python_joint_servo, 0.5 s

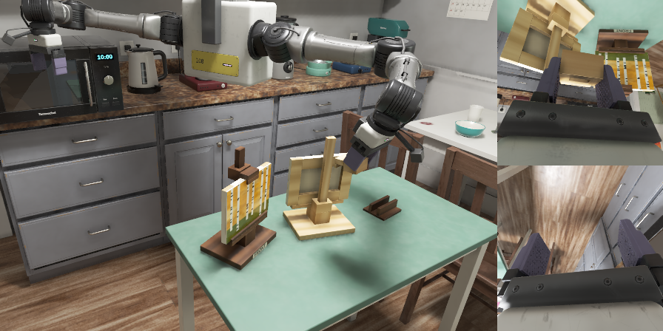R joints 101 58 -91 103 97 -97 45, 510 -330 395, 0 0 -100, 0 -100 0, 94. L joints 47 91 -54 81 112 -93 65, 364 629 285, -10 -38 -92, 97 -26 0, 49. Torso joints 427. Base. Camera 1217 823 654, -78 -46 -43, -52 85 4
right.servo_j([1.756, 1.017, -1.584, 1.795, 1.698, -1.689, 0.785])
right.gripper.move(0.094)
left.servo_j([0.821, 1.580, -0.947, 1.413, 1.959, -1.621, 1.132])
left.gripper.move(0.049)
torso.move(0.427)
base.move(0.000, 0.000, 0.000)

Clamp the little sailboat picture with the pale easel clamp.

left.servo_j([0.955, 1.753, -0.985, 1.797, 2.059, -1.765, 1.040])
left.gripper.move(0.039)
